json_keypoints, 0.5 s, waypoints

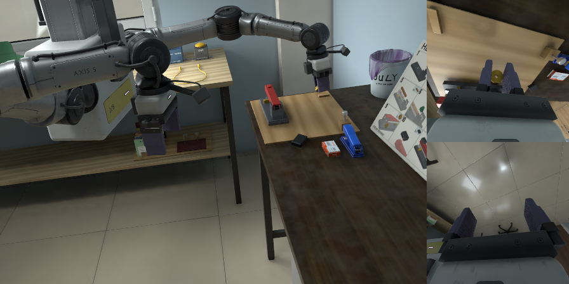R 380 -422 275, 0 0 -100, 0 -100 0, 94. L 699 269 100, 12 -4 -99, 30 -95 8, 23. Base. Camera 689 -1190 669, -23 86 -46, 97 20 -12
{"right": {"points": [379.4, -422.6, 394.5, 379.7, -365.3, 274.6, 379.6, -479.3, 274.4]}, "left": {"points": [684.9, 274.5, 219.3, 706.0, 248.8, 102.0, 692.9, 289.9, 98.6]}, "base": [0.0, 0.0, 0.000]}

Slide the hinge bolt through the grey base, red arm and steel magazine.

{"right": {"points": [379.5, -422.7, 394.7, 379.8, -365.5, 274.8, 379.7, -479.5, 274.6]}, "left": {"points": [687.5, 311.1, 230.0, 637.5, 266.2, 130.1, 632.7, 285.5, 125.9]}, "base": [0.1, -0.1, 0.000]}
